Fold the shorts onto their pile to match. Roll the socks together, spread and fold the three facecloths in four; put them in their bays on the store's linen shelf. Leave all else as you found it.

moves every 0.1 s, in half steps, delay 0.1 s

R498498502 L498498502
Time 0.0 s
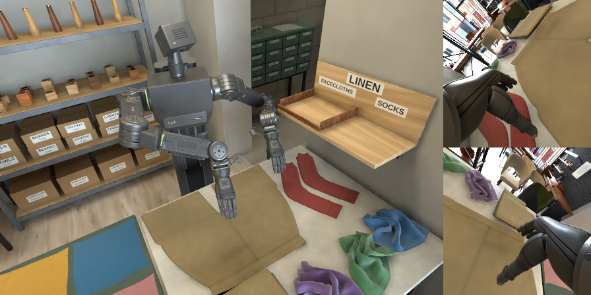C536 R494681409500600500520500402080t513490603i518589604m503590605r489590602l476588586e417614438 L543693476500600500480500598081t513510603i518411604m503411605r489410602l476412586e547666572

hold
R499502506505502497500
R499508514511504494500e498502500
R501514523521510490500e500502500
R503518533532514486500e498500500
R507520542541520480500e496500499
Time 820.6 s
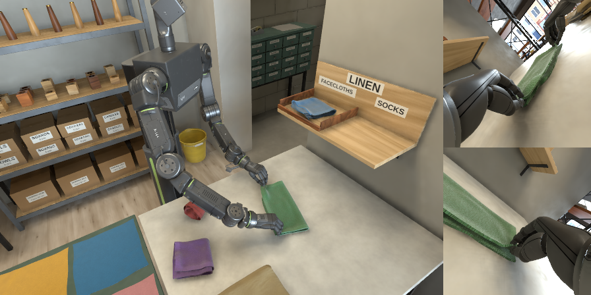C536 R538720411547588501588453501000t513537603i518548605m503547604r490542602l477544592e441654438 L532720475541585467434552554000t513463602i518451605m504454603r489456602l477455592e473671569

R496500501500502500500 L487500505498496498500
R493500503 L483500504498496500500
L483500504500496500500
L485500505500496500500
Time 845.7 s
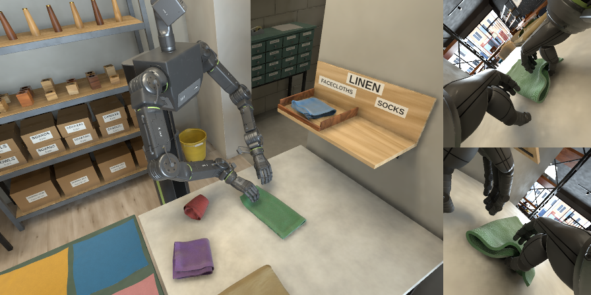C536 R519721455539590479571456445035t512516605i518563605m503564605r489564602l477566592e434653436 L531715475507596474475527593045t513490604i518432605m503432605r489431602l476430592e515655579

R483500492 L486502491502496500500
R485498493 L488500491
R487498493 L490500492
R491498496 L491500494
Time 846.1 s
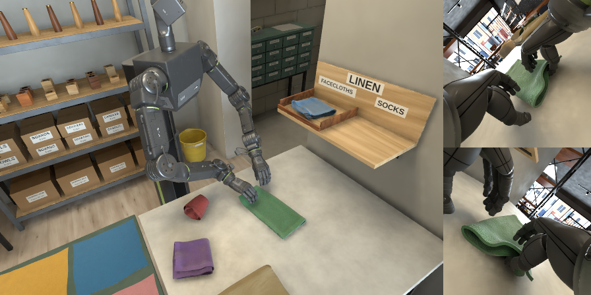C536 R517721454539590479571456445035t512516605i518563605m503564605r489564602l477566592e432653434 L529716474507596475473526593045t513490604i518432605m503432605r489431602l476430592e513656577

R492500498 L495500497500498500500
R496500499498500500500 L496500499e503498495
Le505496497
hold
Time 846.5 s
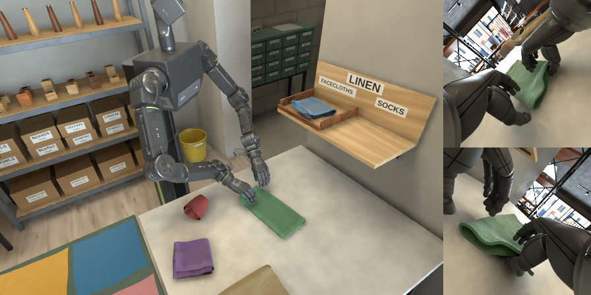C536 R516721453539590479571456445035t512516605i518563605m503564605r489564602l477566592e432653434 L528716473507597475472526593045t513490604i518432605m503432605r489431602l476430592e512657577

hold
Rt500499500
R498500502500498500500t500503500i500499500r500496500l500496500
R498500502502494500500t501508499i500496500m501498500r500494500l500494500
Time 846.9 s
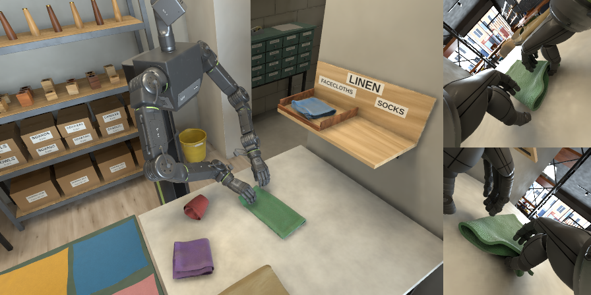C536 R516721453539590479571456445035t512516605i518563605m503564605r489563602l477565592e432653434 L528716473507597475472526592045t513490604i518432605m503432605r489431602l476430592e513656577

R498502502502492500500t501512498i500494499m501497500
R500502502502490500500t501512498i500494499m500497500r500497500l500496500
R498502502502490500500t499498501i500498500l500498500
R498500502502490500500t499495501i500501500m499500500r500498500l500498500
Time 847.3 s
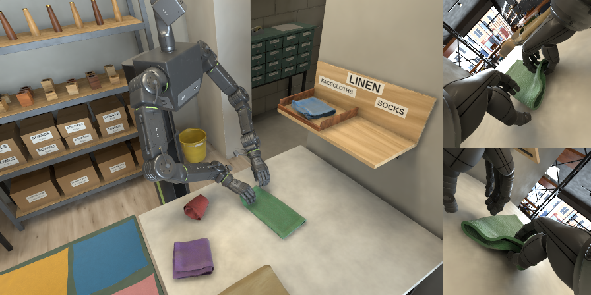C536 R516722453540590481574457448019t513527603i518557605m503561605r489558602l477559592e431652433 L528716473507597475472526592045t513490604i518432605m503432605r489431602l476430592e513656577

R498500502502490500500t500499500i500499500m500499500r500497500l500497500
R498500502502490500500t500500501i500499500m500498500r500498500l500498500
R498502502502490502500t500503500i500497500m500495500r500497500l500497500
R498500502502490502500i500497500
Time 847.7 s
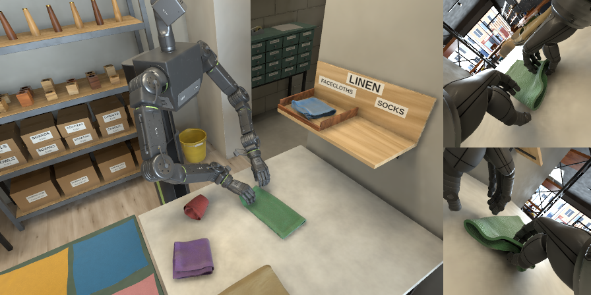C536 R515722453540590485577458452021t513524604i518557605m503558605r489555602l477556592e431651432 L528716473507597475472526592045t513490604i518432605m503432605r489431602l476430592e513656577

R500500502502490500500t500504500i500496500m500495500r500496500l500496500
R500500502502490500500m500495500
R498500502502492500500t500503500i500496500m500495500r500495500l500495500
R498500502t500504500i500496500m500495500
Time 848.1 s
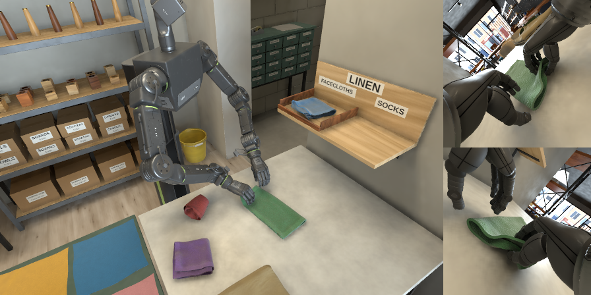C536 R515722454540591488580459456012t513527604i518552605m503552605r489551602l476552592e430650430 L528716473507597475472526592045t513490604i518432605m503432605r489431602l476430592e513656577

R498502502i500496500m500496500
Rt500502500i499500500m500499500r500497500l500497500
R500502502t500506498i500497499m500498499r500496500l500496500
R500502500t501511496i500495498m501497498
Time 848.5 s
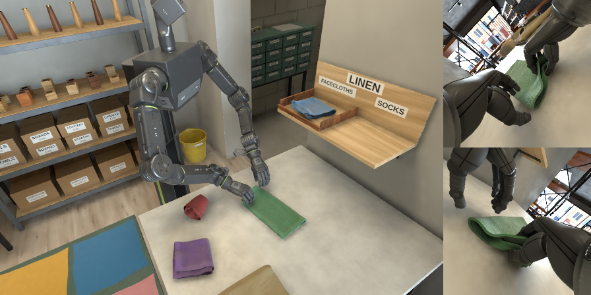C536 R515723454540591488580459456007t513530604i517550605m503549605r489547602l476548592e430650430 L528716473507597475472526592045t513490604i518432605m503432605r489431602l476430592e513656577

R500502500t501512496i500494498m501496499
R500504500t501510497
Rm500497499
R500504502
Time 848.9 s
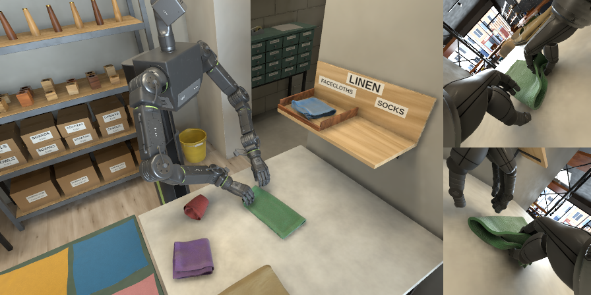C536 R515723453540591488580459457003t513533604i518549605m504549605r489545602l476546592e430650431 L528716473507597475472526592045t513490604i518432605m503432605r489431602l476430592e513656577

R500502502m500497499r500499500
hold
hold
R500502502
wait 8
L493504503498502500500t500499500i500501500m500501500r500501500
L487508501494502499500t500498500i500502500m500502500r500503500l501502500
L481512502488502499500t500495500m500501500
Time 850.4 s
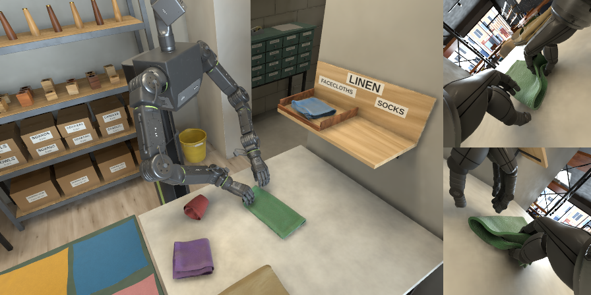C536 R516723454540591488580459457003t513533604i518549605m504549605r489545603l476546592e430650431 L527716473507596474473527592044t513489604i518433605m503433605r489432602l477430592e512657577

L479514502484502499500t500498500i500502500m500502500l500501500
L482514500482504498500t500497500r500502500l500503500
L485514501482504498500t500493500i500504500m500503500r500502500
L492512500484504499500t500499500i500501500m500501500
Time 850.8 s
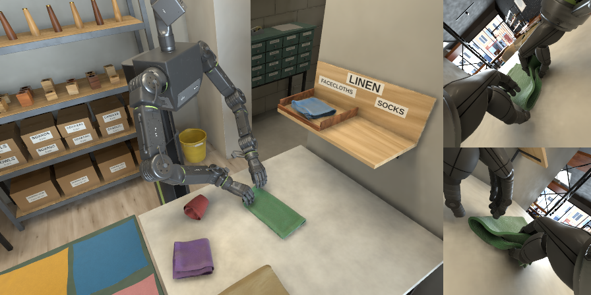C536 R516723454540591488580459457003t513533604i518549605m504549605r489545603l476546592e430650431 L524718473507593465475535590037t513485604i518435605m503435605r489435602l477433592e508660578

L496510499488502499500t500495500i500503500m500502500
L504508493t500502500i500501500m500501500
L509506486496500499500
L513504480i500499500
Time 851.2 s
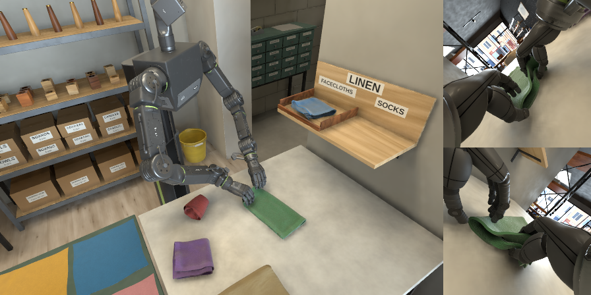C536 R516723454540591488580459457003t513533604i518549605m504549605r489545603l476546592e430650431 L525720471507592460476540588034t513483604i518437605m503436605r489435602l477434592e506661577

L515502479
L514500481t500501500
L514500483
L514500483
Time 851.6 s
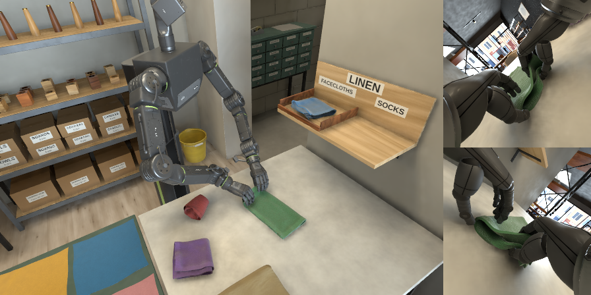C536 R516723454540591488580459457003t513533604i518549605m504549605r489545603l476546592e430650431 L527721468508591460476540588036t513485604i518436605m503436605r489435602l477434592e507660573

L514498483
L514500483
L516498485
L513498487
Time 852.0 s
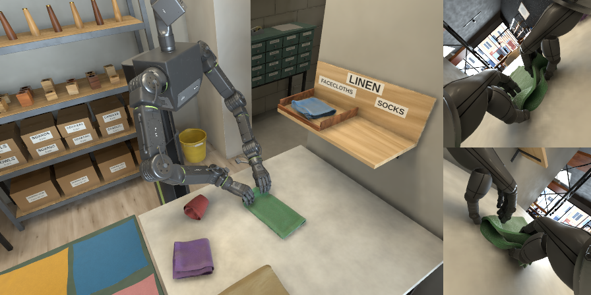C536 R516723454540591488580459457003t513533604i518549605m504549605r489545603l476546592e430650431 L529721465508591460476540588036t513485604i518436605m503436605r489435602l477434592e508659570

L510498490
hold
hold
hold
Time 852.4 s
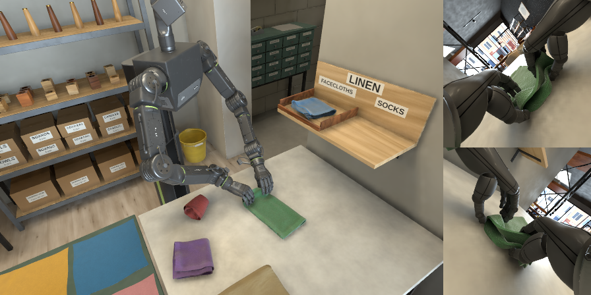C536 R516723454540591488580459457003t513533604i518549605m504549605r489545603l476546592e430650431 L531721464508591460476540588036t513485604i518436605m503436605r489435602l477434592e509658568

hold
hold
hold
L500500502
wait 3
L500500502502500500500t500498500i500501500r500505500l500504500
L500502502506502501500t500493499i500503500m500502500r500506500l500506500
L500504502509502504500t501489498i500505499m500503499
L500504500513502505500t501488498i500506499m500504499r500503500l500503500
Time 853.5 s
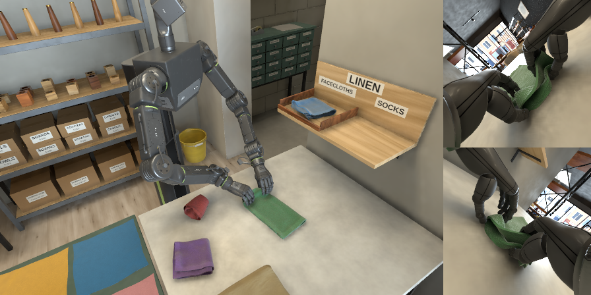C536 R516723454540591488580459457003t513533604i518549605m504549605r489545603l476546592e430650431 L531721464507592462476539589031t513481604i518438605m503437605r489440602l477438592e510657567

L500504500513502505500t501491498i500505499m500504499r500503500l500503500
L500502500514502503500t500494499i500504500m500504500r500503500l500503500
L500504500512502503500t500496499i500504500r500503500l500503500
L500504502t500497500i500504500m500503500r500503500l500503500
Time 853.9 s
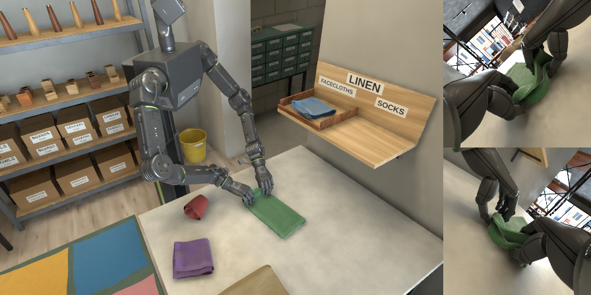C536 R516723454540591488580459457003t513533604i518549605m504549605r489545603l476546592e430650431 L531722464504595469476531592015t514471602i518444604m503442604r489444602l477442592e515653564

L500504502t500497500m500503500r500503500l500503500
L498504502t500497500i500503500m500503500r500503500l500503500
L498506502t500496499i500504499m500503500r500503500l500503500
L498506502t500496499m500503500r500503500l500503500
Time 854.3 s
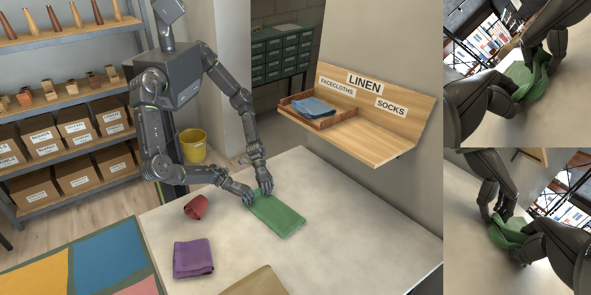C536 R516723454540591488580459457003t513533604i518549605m504549605r489545603l476546592e430650431 L531723464504596471476529593010t514468602i518446605m503445605r489447602l477446592e515652563

L500506502t500496499i500504499
L499506504m500503499r500502500l500502500
Li499504499
Lt500496499
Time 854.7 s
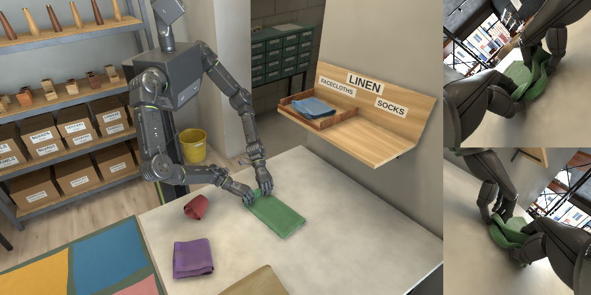C536 R515723454540591488580459457003t513533604i518549605m504549605r489545603l476546592e430650431 L531723464504595470477530593007t513467602i517447604m503446604r489451602l477449592e515653563

hold
hold
Li500505499r500501500l500501500
L499502504m500503500
hold
hold
L499504504t501496499m500504499
Li500505499
Lr500501500
Lt500495499i500506499l500501500
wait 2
R500488500502498502500 L499490504498498498500i500506498m500505499r500501500l500501500
R501472496501496504500 L500476502495496495500t501494498i500507498
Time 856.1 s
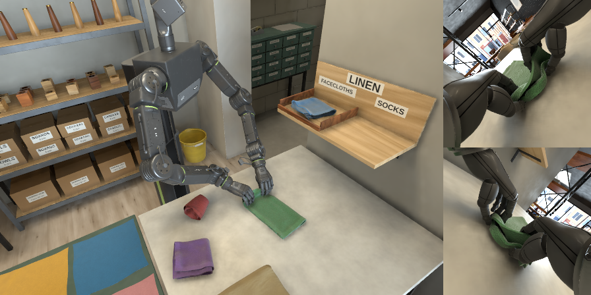C536 R515723454540591488580459457003t513533604i518549605m504549605r489545603l476546592e430650431 L531723464504595470477530593006t513466603i518448605m503447605r489453602l477451592e515653563

R502452492501494506500 L502456502490494492500l500501500
R502438490499492504500 L504438499484492490500r500501500
R505428487498490498500i500494499 L507428497482490490500l500501500
R507426485496490491500m500497499l500499500 L510426494481490492500
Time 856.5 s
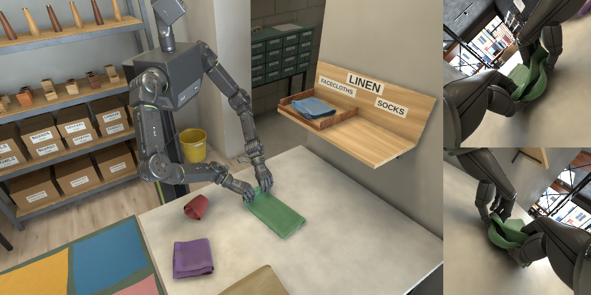C536 R516718452538592489582461459003t513533604i518549605m504548605r489544602l476546592e429646427 L531718464508594466475534591005t513467603i518449605m503449605r489453602l477452592e513655568

R510426482495488487500r500499500e486462468 L512426490483490492500
R511428480493488486500t501510497m500496499e488462471 L515428489483488494500i499507498
R513428480493488484500i499493498e488462471 L517428489483488494500
R512430482493488484500r500499500 L517428489483488494500m501504499
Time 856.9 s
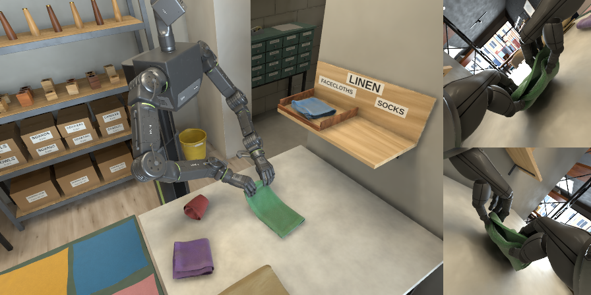C536 R518704449544589490582455466002t514534604i518549606m503548605r489543602l476545592e426639421 L534705461514589458471545585005t513466603i518448605m503449605r489454602l477453592e509659572

R514428485493488484500t500510496m500496498l501499500 L514428491485490495500r500501500
R511428486493488484500i499492497m500495498r500499500 L514428491485490495500t501493498
R511426488495490487500 L512428492487490495500l500501500
R510426492497492487500l500499500 L511426494487490493500
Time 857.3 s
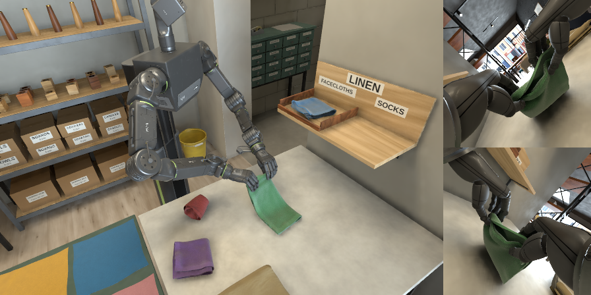C536 R520693446553584490580447473002t513534604i517550606m503548605r489542602l477544592e423634417 L536693459519585451468553579005t513466603i518448605m504449606r489455602l477453592e507660573

R510424492496494489500 L511424496489492494500
R510424494496494489500 L511426496489492494500i499508498
R510424494496494489500e494464482 L511424496491492496500
R509426496496492489500 L509424496491492496500
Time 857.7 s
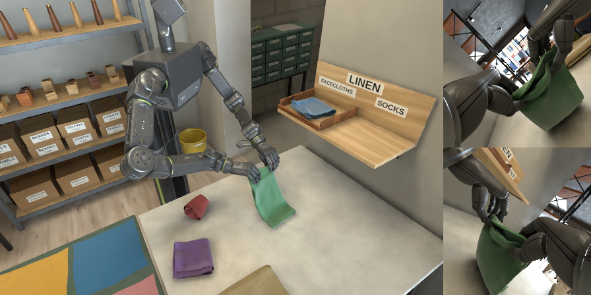C536 R522682445557581490578442476002t513534604i517550606m503547606r489542602l477543592e422630415 L538683458524582448466558574005t513466603i518448606m504449606r489455602l477453592e507660573

R509424496498492489500 L511424498491492496500t500492497m500505498r500501500e510494494
R507424495498494489500 L509426498489492494500l500501500e510494494
R507424497498494489500 L508424500489492494500e510494492
R507424497496494489500 L508424500489494494500e508494490
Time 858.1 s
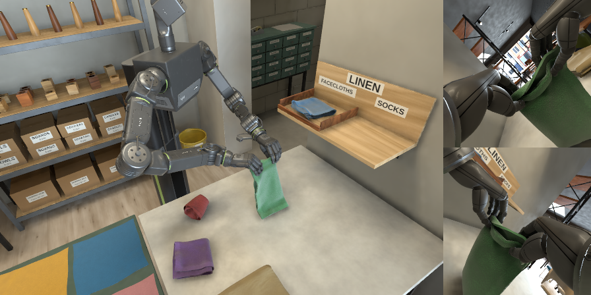C536 R524671444562578492575437480002t513534604i517550606m503547606r489542602l477543592e420625412 L540671457528579445464562570004t513466603i518449606m503449606r489456602l477454592e507660572

R508424500496494491500 L508422500491494496500
R508424500496494491500 L508426502491494496500
R506434501498494491500 L506436501491494496500
R504450501 L503450503493494496500
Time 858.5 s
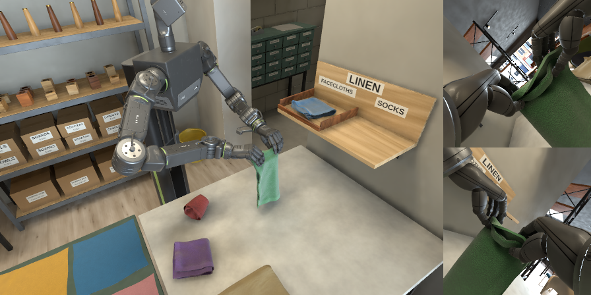C536 R525658444567574492573433484002t514534604i517550606m503547606r489542602l477543592e419620411 L541659456532575442464566565004t513466603i518449606m503449606r489456602l477454592e509659570

R502468502499496496500 L502468502
hold
hold
hold
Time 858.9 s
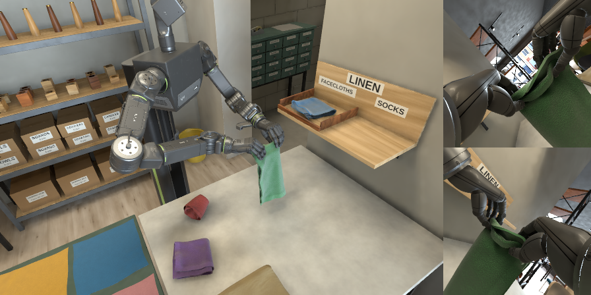C536 R526652443569572493571431486002t514534604i517550606m503547606r489542602l477543592e418618410 L542652456535572441463569562004t512466603i517449606m503449606r489456602l477454592e509658569

hold
hold
hold
hold
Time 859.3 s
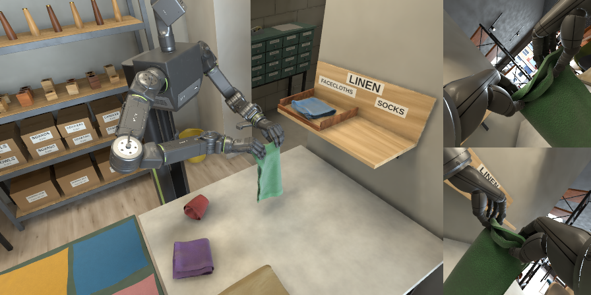C536 R526652443569572493571431486002t514534604i517550606m503547606r489542602l477543592e418618410 L542652456535572441463569562004t512466603i517449606m503449606r489456602l477454592e509658569

hold
hold
hold
hold
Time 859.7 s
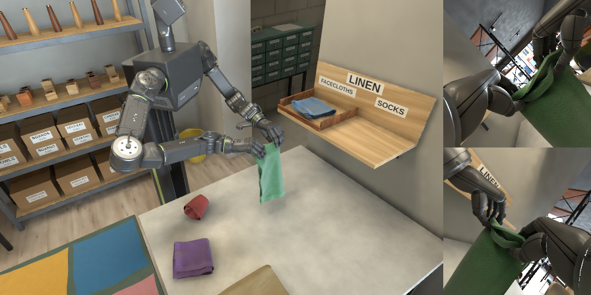C536 R526652443569572493571431486002t514534604i517550606m503547606r489542602l477543592e418618410 L542652456535572441463569562004t512466603i517449606m503449606r489456602l477454592e509659569

hold
hold
hold
hold
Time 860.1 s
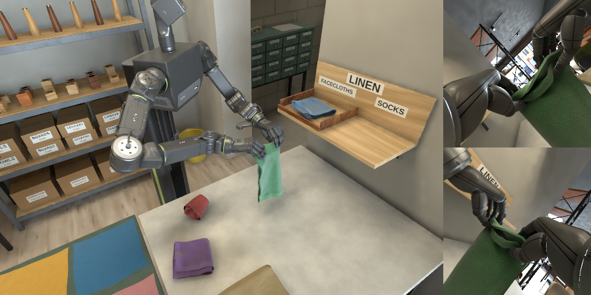C536 R526652443569572493571431486002t514534604i517550606m503547606r489542602l477543592e418618410 L542652456535572441463569562004t512466603i517449606m503449606r489456602l477454592e509659569

hold
hold
hold
hold
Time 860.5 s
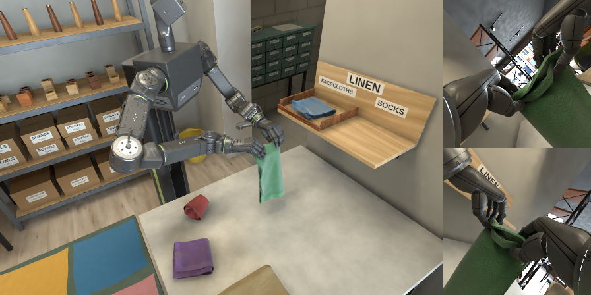C536 R526652443569572493571431486002t514534604i517550606m503547606r489542602l477543592e418618410 L542652456535572441463569562004t512466603i517449606m503449606r489456602l477454592e509659569

hold
hold
hold
hold
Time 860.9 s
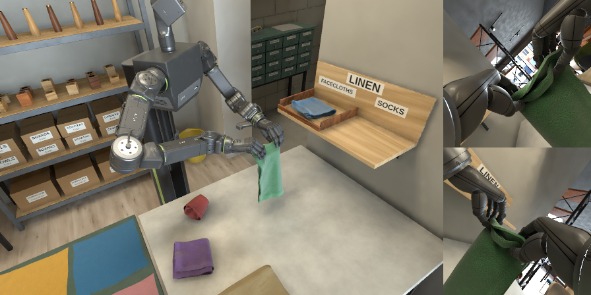C536 R526652443569572493571431486002t514534604i517550606m503547606r489542602l477543592e418618410 L542652456535572441463569562004t512466603i517449606m503449606r489456602l477454592e509659569

hold
hold
hold
hold
